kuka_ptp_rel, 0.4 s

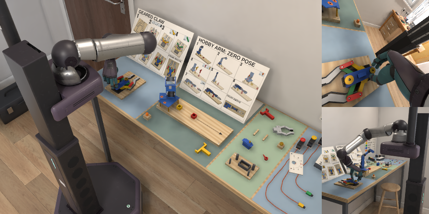R joints 19 101 64 96 97 -95 36, 353 120 58, 0 0 -100, -73 -69 0, 25, tips 15 27 125, 24 67 125, 6 66 125, -10 42 64, -22 40 57. Torso joints 863. Base. Camera -446 -994 1248, 50 49 -72, 67 -74 -3

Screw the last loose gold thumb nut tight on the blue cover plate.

PTP_REL {A1 -7.97, A2 -5.55, A3 -7.09, A4 9.72, A5 -14.77, A6 -0.92, A7 -22.51}
GRIP(24.4)
SET_ring({ring_x 0.0, ring_y -0.2, ring_z 1.0})
SET_little({little_x 1.0, little_y -0.6, little_z 1.5})
